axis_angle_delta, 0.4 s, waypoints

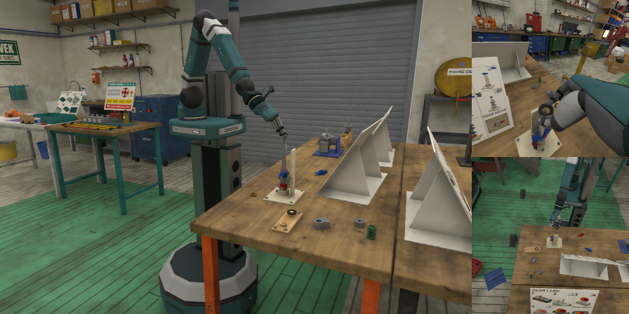R 141 529 251, -36 39 -85, 74 67 0, 15, tips 15 26 124, 15 66 125, 6 45 62. Base. Camera 1169 1055 471, -78 -57 -26, -58 81 -2

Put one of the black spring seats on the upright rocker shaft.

position: 0.1 0.5 -3.7; rotation: 0.16 -0.20 0.97 0.3; gripper: 0.0; thumb: 0.0 1.7 -0.4; index: 0.3 -1.6 -0.5; middle: 0.0 0.0 0.0
base: 0.0 0.0 0.0
